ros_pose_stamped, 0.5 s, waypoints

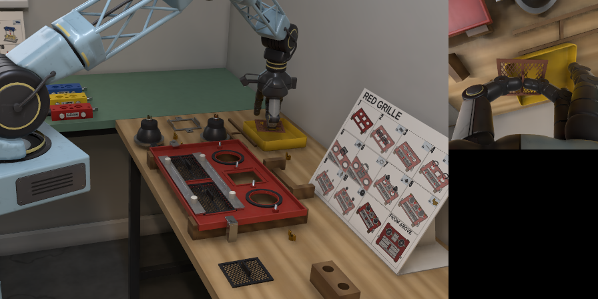R 903 133 42, 4 6 -100, 59 81 7, 0, tips 0 -14 157, 30 95 176, 0 9 160, -30 95 176. Camera -332 -1118 728, 59 70 -41, 78 -62 6
pose: {position: {x: 0.9026, y: 0.1332, z: 0.0420}, orientation: {x: 0.309, y: 0.951, z: 0.034, w: 0.012}}
gripper: {position: 0.0000}
thumb: {thumb_x: 0.0000, thumb_y: -0.0139, thumb_z: 0.1575}
index: {index_x: 0.0303, index_y: 0.0953, index_z: 0.1759}
middle: {middle_x: 0.0000, middle_y: 0.0090, middle_z: 0.1598}
ring: {ring_x: -0.0303, ring_y: 0.0948, ring_z: 0.1760}

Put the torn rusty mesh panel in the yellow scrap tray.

pose: {position: {x: 0.9670, y: 0.1787, z: 0.0316}, orientation: {x: 0.147, y: 0.988, z: 0.040, w: 0.008}}
thumb: {thumb_x: 0.0000, thumb_y: -0.0116, thumb_z: 0.1556}
index: {index_x: 0.0303, index_y: 0.0949, index_z: 0.1760}
middle: {middle_x: 0.0000, middle_y: 0.0034, middle_z: 0.1570}
ring: {ring_x: -0.0303, ring_y: 0.0949, ring_z: 0.1759}
